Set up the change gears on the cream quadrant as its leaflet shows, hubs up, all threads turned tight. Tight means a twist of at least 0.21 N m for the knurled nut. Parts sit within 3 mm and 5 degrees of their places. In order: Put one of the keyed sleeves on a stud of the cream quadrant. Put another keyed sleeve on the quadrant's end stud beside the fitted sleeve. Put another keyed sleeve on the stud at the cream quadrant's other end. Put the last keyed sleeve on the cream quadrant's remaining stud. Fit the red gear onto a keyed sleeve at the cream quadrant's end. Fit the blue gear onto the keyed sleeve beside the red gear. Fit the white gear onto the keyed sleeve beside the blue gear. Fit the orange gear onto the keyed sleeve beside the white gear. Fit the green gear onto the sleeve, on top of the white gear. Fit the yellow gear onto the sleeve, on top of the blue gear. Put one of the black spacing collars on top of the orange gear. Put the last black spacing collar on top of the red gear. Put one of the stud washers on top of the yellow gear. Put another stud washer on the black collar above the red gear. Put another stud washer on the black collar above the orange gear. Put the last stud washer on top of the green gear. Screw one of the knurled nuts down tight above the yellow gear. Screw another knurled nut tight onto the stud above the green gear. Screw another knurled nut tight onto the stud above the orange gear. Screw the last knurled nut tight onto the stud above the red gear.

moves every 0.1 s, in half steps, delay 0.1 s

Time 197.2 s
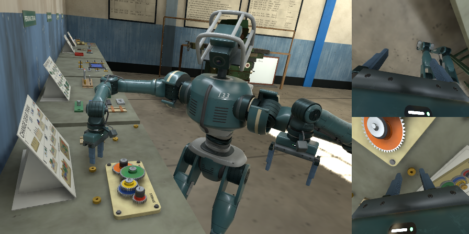C520 R428638476500600499479499402047e426576552 L596602419500600500417500556110e661576440

R488510504
hold
hold
hold
R502522500
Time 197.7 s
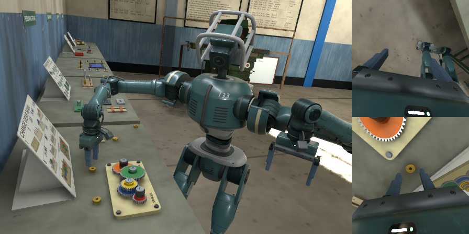C520 R426640477500600499481499402047e426577553 L596602419500600500417500556110e661576440

R504544497498500500500
R504546497
R502534500500500500469
R500518500
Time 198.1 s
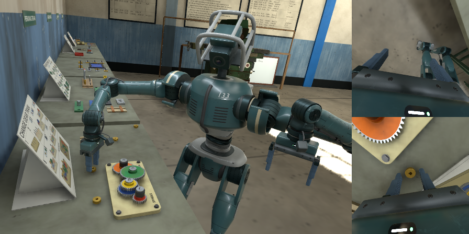C520 R427647477499600499481499402047e426579552 L596602419500600500417500556110e661576440

hold
hold
hold
hold
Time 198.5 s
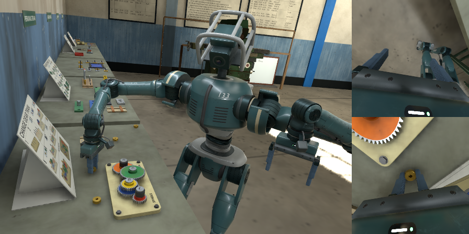C520 R427650476499600499481499402027e426580551 L596602419500600500417500556110e661576440

R500496500500498500500
R500478500500494500500
R505456495500486500500
R525442478500464500500
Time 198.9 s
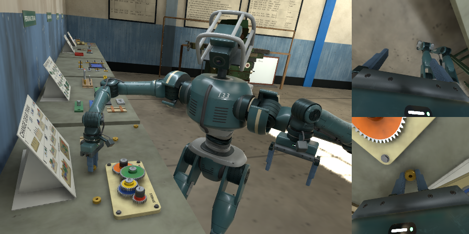C520 R427645476499600499487499401027e426579552 L596602419500600500417500556110e661576440

R548440458500442500500e499478458
R560448446502432500500e501476441
R564456443502428500500
R562462445500428500500
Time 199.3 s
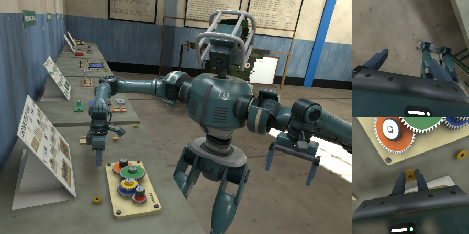C520 R438634467500600499529499404027e426575544 L596602419500600500417500556110e661576440

R562464445500428500500
R565472441500428500500
R569478436500428500500
R571490438500432500500
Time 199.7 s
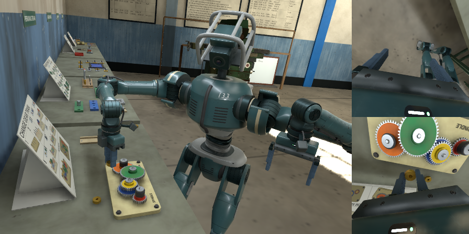C520 R452627454500600499575500434027e428573529 L596602419500600500417500556110e661576440

R569500440498442500500
R555508451498464500500
R537508466500486500500
R518506483
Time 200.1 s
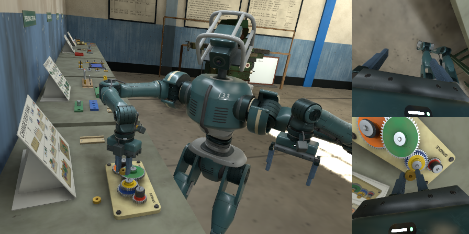C520 R466628442500600499594500465027e436573512 L596602419500600500417500556110e661576440

R505502495
hold
hold
R500500502
R503502504
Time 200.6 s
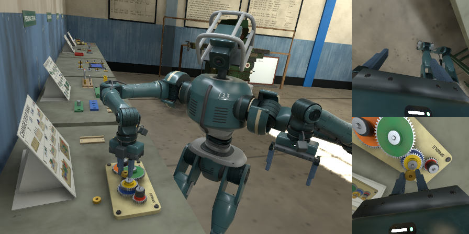C520 R467628441500600499594500465027e436573511 L596602419500600500417500556110e661576440

R507502505
R509504505
R509504505
R507504505
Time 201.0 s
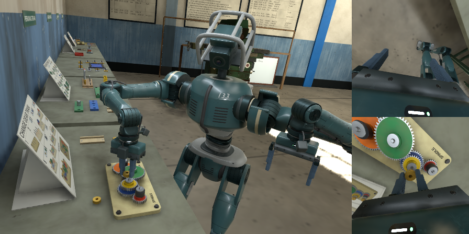C520 R469629442500600499594500465027e436573511 L596602419500600500417500556110e661576440

R507504505
R507504505
R507506505
R503508504
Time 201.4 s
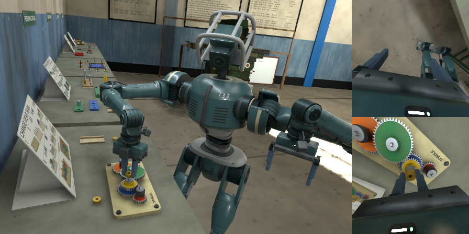C520 R470630443500600499594500465027e436574511 L596602419500600500417500556110e661576440

R500510500
R500510500
R502510500
hold
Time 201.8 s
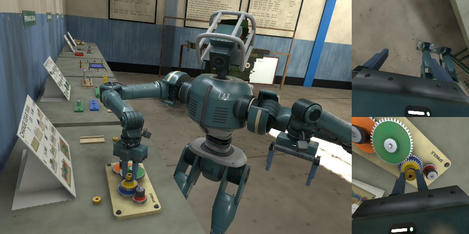C520 R470632443500600499594499465027e436575512 L596602419500600500417500556110e661576440

R500500500
hold
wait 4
R500500500500548500500
R500500500500596500500
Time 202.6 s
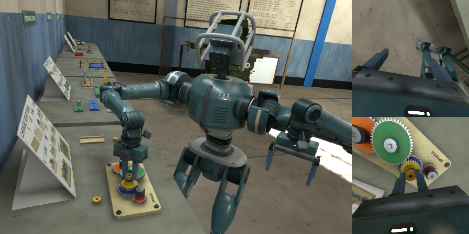C520 R470632443500600499587499452027e436575512 L596602419500600500417500556110e661576440

R500500500500612500500
R500500500498610500500
R500500500498610500500
R500500500500612500500
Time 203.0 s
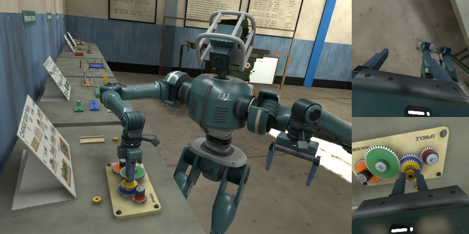C520 R470632443499600499522499402027e436576511 L596602419500600500417500556110e661576440

R500500500498614500500
R500500500498612500500
R500500500498612498500e498496502
R500500500498614498500
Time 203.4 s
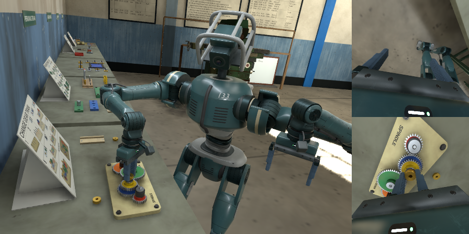C520 R470632443499600499440499420027e436576511 L596602419500600500417500556110e661577440

R500500500498612500500
R500500500500614500500
R500500500500612500500
R500500500498612500500
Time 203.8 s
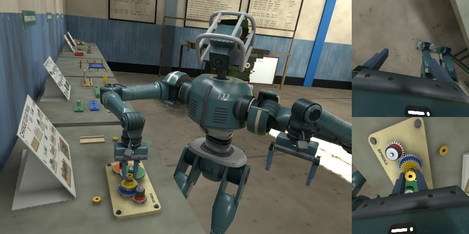C520 R470632443499600500400499494027e436577511 L596602419500600500417500556110e661577440

R498500500498612500500
R498500500500614500500
R498500500500614500500
R500500500500612500500
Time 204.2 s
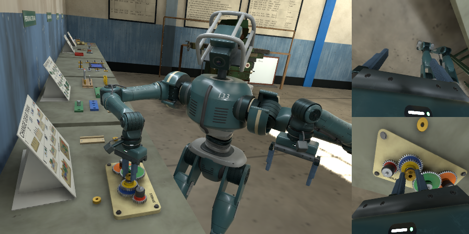C520 R470632443499600500430499571027e436578511 L596602419500600500417500556110e661577440

R500500500500612500500
R500500500498610500500
R500500500498612500500e498496502
R500500500500614500500
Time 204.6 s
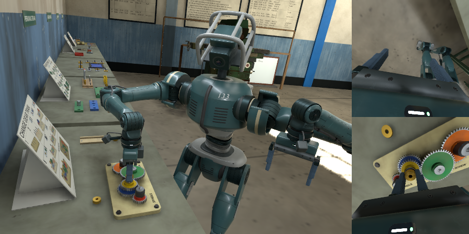C520 R470632443500600500497500600027e436579511 L596602419500600500417500556110e661577440

R500500500498612498500
R500500500498604500500
R500498500500564500500
R500496500500522500500
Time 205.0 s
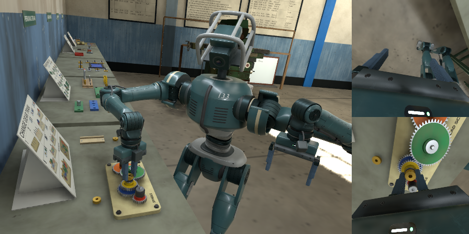C520 R470632443500600500568500573027e436579511 L596602419500600500417500556110e661577440

hold
hold
hold
R500500500
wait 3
R500500500500500500510
R500500500500500500509
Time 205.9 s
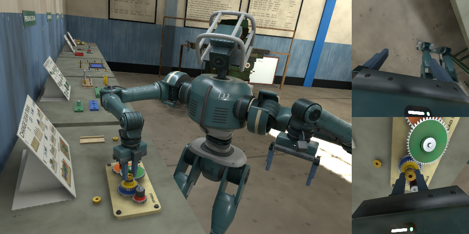C520 R470632443500600500571500570028e436579511 L596602419500600500417500556110e661576440

hold
hold
R500500500500482500500
R500500500500440500500
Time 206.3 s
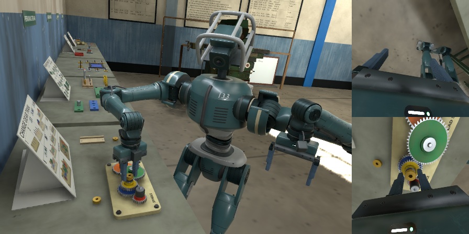C520 R470632443500600500570500571036e436579511 L596602419500600500417500556110e661576440

R500500500500404500500
R500500500500390500500
R500500500500388500500
R500500500500388502500
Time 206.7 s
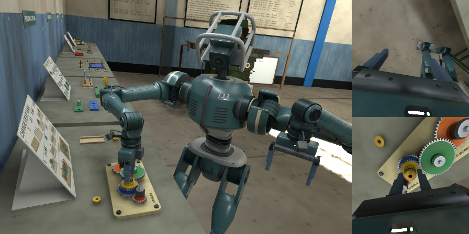C520 R470632443500600500495500600036e436579511 L596602419500600500417500556110e661577440

R500500500500388502500
R500500500500388500500
R500500500500388500500
R500500500500386500500
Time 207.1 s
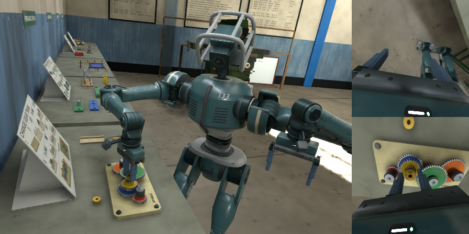C520 R470632443500600500429500570036e436578511 L596602419500600500417500556110e661577440

R500500500500388500500
R500500500500390500500
R500500500500388500500
R500500500500388500500e501490496
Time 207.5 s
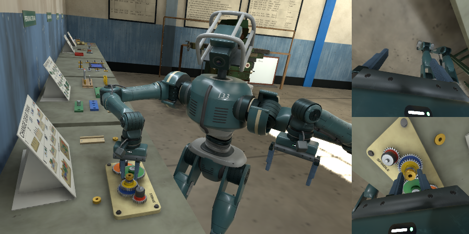C520 R470632443500600499402499481036e436578511 L596602419500600500417500556110e661577440

R500500500500388500500
R500500500500388500500
R500498500500388502500
R500500500500388502500
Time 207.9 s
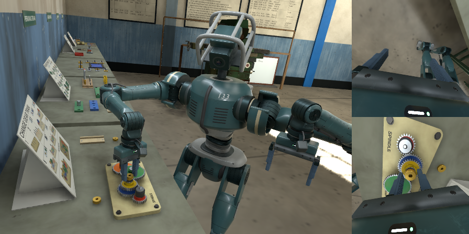C520 R470632443499600499450499413036e436576511 L596602419500600500417500556110e661577440

R500500500502388500500
R500500500502388500500
R500500500500388500500
R500500500500388500500
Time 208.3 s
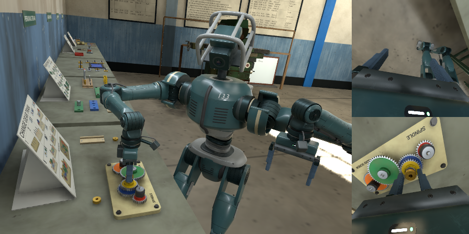C520 R470632443500600499533499406036e436576511 L596602419500600500417500556110e661577440

R500500500500406500480
R500500498500450500500
hold
hold
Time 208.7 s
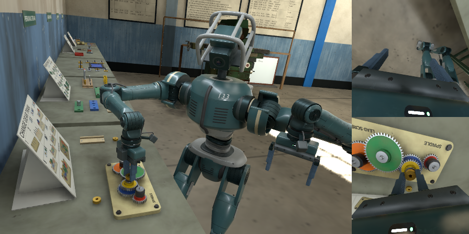C520 R470632443500600499570499428027e436576511 L596602419500600500417500556110e661577440

R500500500500500500500
hold
R500500500500518500500
R500500500500562500500
R500500500500598500500e500496500
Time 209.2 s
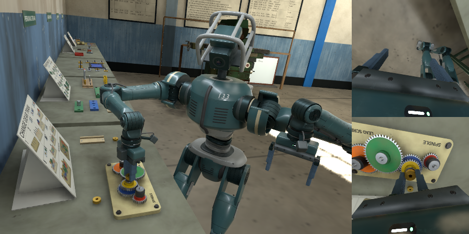C520 R470632443500600499553499415027e436576511 L596602419500600500417500556110e661577440

R500500500500610500500
R500500500500612500500
R500500500500612500500
R500500500500612500500
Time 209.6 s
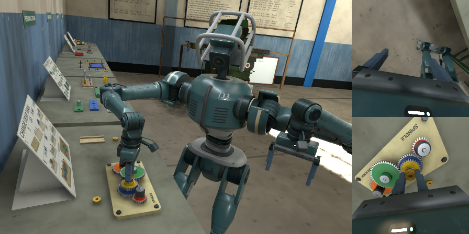C520 R470632443499600500472499404027e436576511 L596602419500600500417500556110e661577440

R500500500498612500500
R500500500498612500500
R500500500500612500500e500498500
R500500500500602500500
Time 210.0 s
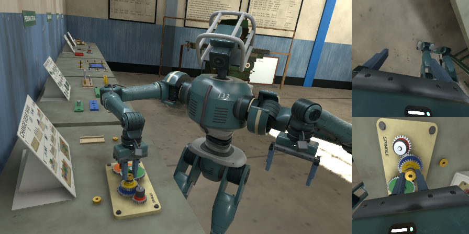C520 R470632443499600500409499458027e436577511 L596602419500600500417500556110e661576440

R500500500498572500500
R500500500498546500500
R500500500500538500500
R500500500500538500500
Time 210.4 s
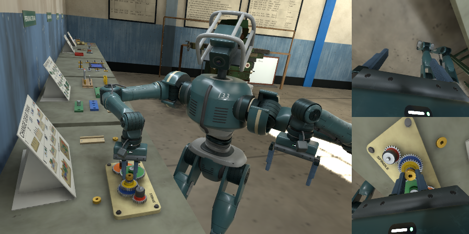C520 R470632443499600500400499497027e436577511 L596602419500600500417500556110e661576440

R500500500500538500500
R500500500500548500500
R500500500500578500500
R500500500500602500500
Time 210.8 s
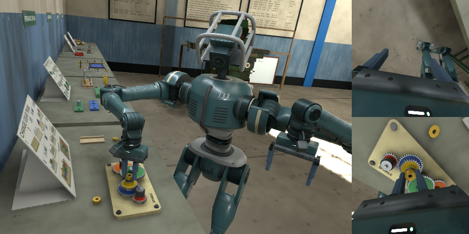C520 R470632443500600500410500543027e436578511 L596602419500600500417500556110e661576440

R500500500498610500500
R500500500498598500500
R500500500500570500500e498494502
R500500500500548498500
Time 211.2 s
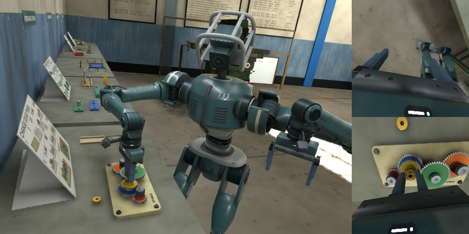C520 R470632443499600500459500591027e436578511 L596602419500600500417500556110e661576440

R500500500500538500500
R500500500500536500500
R500500500500536500500
R500500500500550500500
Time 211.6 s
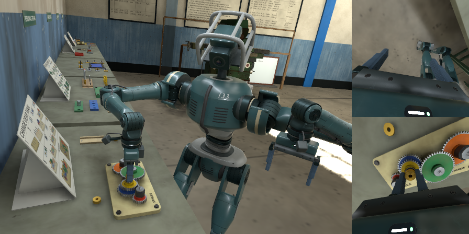C520 R470632443500600500487500599027e436578511 L596602419500600500417500556110e661576440

R500500500498578500500
R500500500498602500500
R500500500498612498500
R500500500498594498500
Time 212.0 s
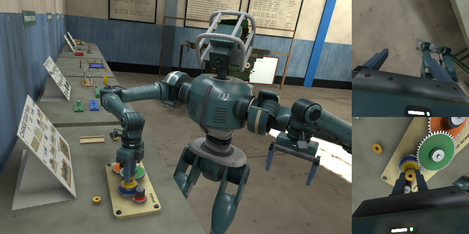C520 R470632443500600500555501584027e436579511 L596602419500600500417500556110e661576440

R500500500500550500500
hold
hold
R500500500500500500510
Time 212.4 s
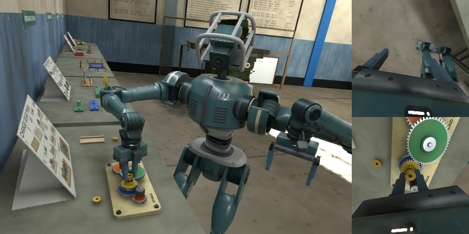C520 R470632443500600500572500570027e436580511 L596602419500600500417500556110e661576440

R500500500500500500509
hold
hold
R500500500500496500500
R500500500500462500500
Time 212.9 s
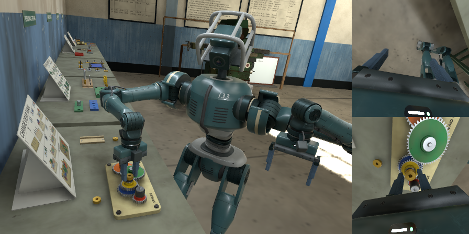C520 R470632443500600500571500570036e436580511 L596602419500600500417500556110e661576440

R500500500500416500500
R500500500500392500500
R500500500500388500500
R500500500500388500500
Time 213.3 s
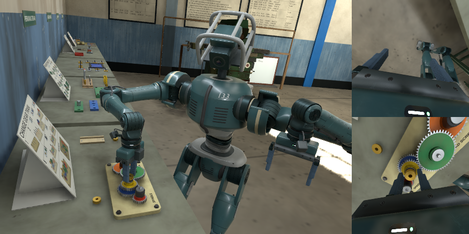C520 R470632443500600499516501599036e436579511 L596602419500600500417500556110e661576440

R500500500500390502500
R498500500500388502500
R500500500500388500500
R500500500500388500500e498490502
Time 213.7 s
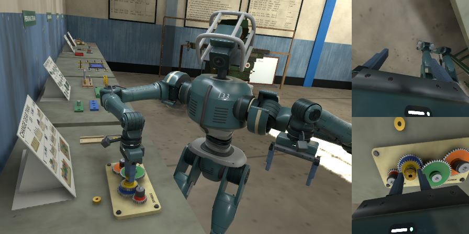C520 R470632443500600499436500577036e436579511 L596602419500600500417500556110e661576440

R500500500500388500500
R500500500500388500500
R500500500500388502500
R500500500500388502500
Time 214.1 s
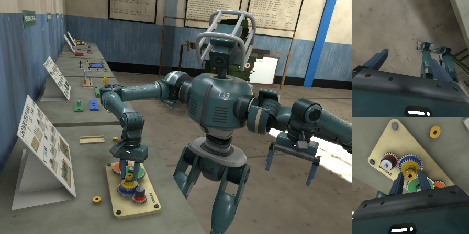C520 R470632443500600499401500513036e436577511 L596602419500600500417500556110e661576440

R500500500502388500500
R500500500502388500500
R500500500500388500500
R500500500500388500500
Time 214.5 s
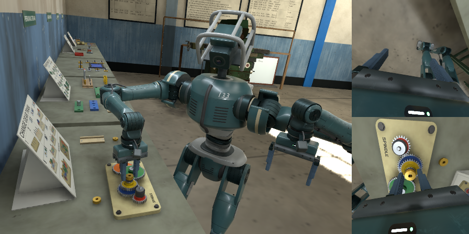C520 R470632443499600500433499426036e436577511 L596602419500600500417500556110e661576440

R500500500500388500500
R500500500500390500500
R500500500500390500500
R500500500500388502500
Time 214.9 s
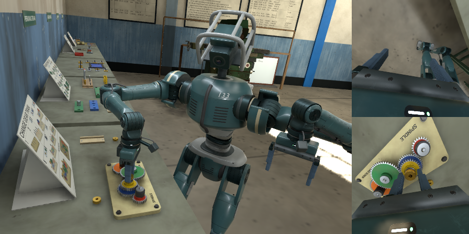C520 R470632443500600499512499401036e436576511 L596602419500600500417500556110e661576440

R500500500500390502480
R500500500502426500500
R500500500502472500500
hold
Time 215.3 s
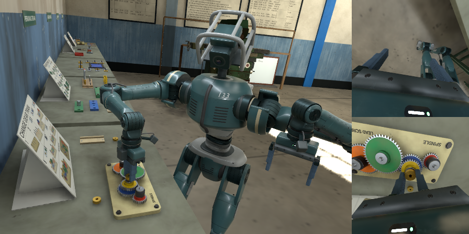C520 R470632443500600499569500428027e436576511 L596602419500600500417500556110e661576440

R500500500500504500500
R500500500500540500500
R500500500498584500500e498496502
R500500500498606500500
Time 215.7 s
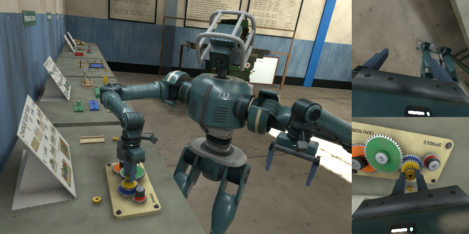C520 R470632443500600500560500420026e436576511 L596602419500600500417500556110e661576440

R500500500500612500500
R500500500500612500500
R500500500498612500500
R500500500498612500500
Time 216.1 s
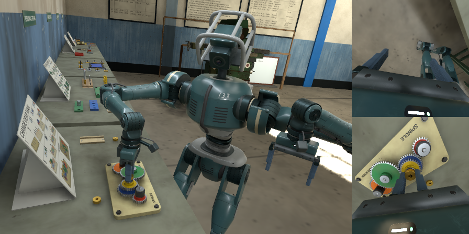C520 R470632443499600500482500402025e436576511 L596602419500600500417500556110e661576440

R500500500498612500500
R500500500498612500500
R500500500498612500500e498496502
R500500500498612500500
